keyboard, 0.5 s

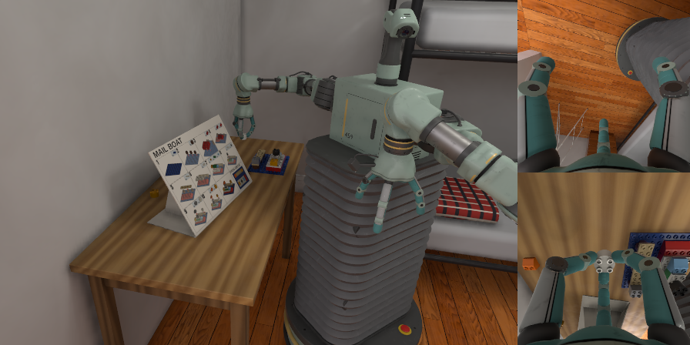R -61 612 1624, -1 100 1, 75 2 -67, 25, tips 0 -19 146, 18 11 146, -18 11 146. L 302 455 735, 0 100 0, -53 0 85, 142, tips 0 82 147, 71 -41 147, -71 -41 147. Base. Camera 714, 1 44 90, 100 -2 0

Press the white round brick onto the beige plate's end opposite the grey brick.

R> d57 f25 s20 x15
